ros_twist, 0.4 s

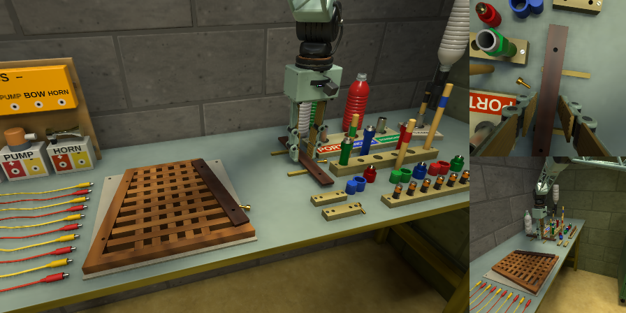R 782 -734 36, 0 0 -100, 0 100 0, 42. Base. Camera 152 -356 429, 84 -23 -50, -27 -96 -2

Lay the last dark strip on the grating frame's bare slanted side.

twist: {linear: {x: 0.000, y: 0.000, z: 0.000}, angular: {x: 0.00, y: 0.00, z: -0.03}}
gripper: {position: 0.002}
cmd_vel: {linear: {x: 0.000, y: 0.000}, angular: {z: 0.000}}
